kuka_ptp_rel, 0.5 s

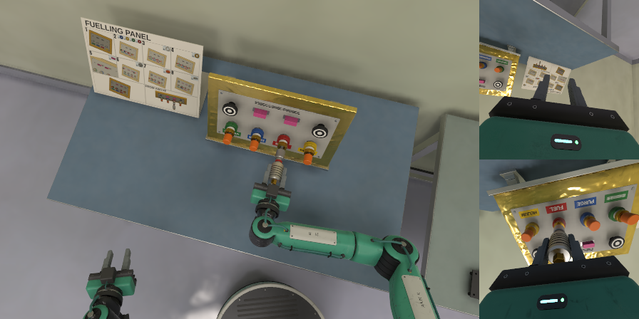R joints 50 12 -79 93 -21 -97 89, 667 -27 206, 89 -33 -31, 34 94 0, 37. L joints 65 100 -94 138 18 -39 75, 456 443 262, 77 1 -64, 0 100 1, 38. Torso joints 808. Base. Camera 412 110 1324, 26 -2 -97, -9 -100 0

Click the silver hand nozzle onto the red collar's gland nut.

R: PTP_REL {A1 0.86, A2 0.19, A3 -0.11, A4 -2.91, A5 1.12, A6 2.76, A7 0.94}
R: GRIP(27.2)
L: PTP_REL {A1 0.00, A2 -0.61, A3 0.18, A4 -0.41, A5 0.45, A6 -0.28, A7 -0.26}
SET_base({forward -0.3, left 0.2, turn_left 0.01})
